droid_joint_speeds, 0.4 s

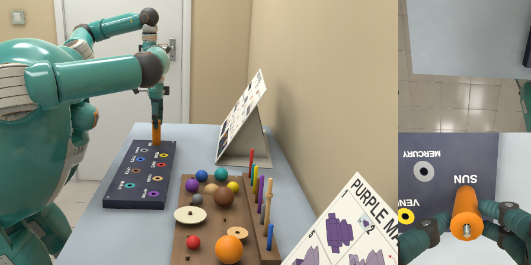R joints 124 -4 -74 67 95 -89 6, 330 254 101, 0 0 -100, -3 100 0, 25, tips 0 -21 145, 12 21 146, -12 21 146. L joints 133 132 -92 126 -71 104 -67, 283 460 216, 0 0 -100, 0 -100 0, 126, tips 0 75 145, 12 -74 147, -12 -74 147. Torso joints 416. Base. Camera 482 -1042 508, 0 95 -32, 100 1 3

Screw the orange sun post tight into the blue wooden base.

[-0.04, -0.01, 0.04, -0.01, -0.06, -0.03, -1.92, 0.82, 0.000, 0.000, 0.000, 0.000, -0.004, -0.003, 0.000, 0.000, 0.000, 0.00, 0.00, 0.00, 0.00, 0.00, 0.00, 0.00, 0.00, 0.000, 0.000, 0.000, 0.000, 0.000, 0.000, 0.000, 0.000, 0.000, 0.000, 0.000, 0.000, 0.000]
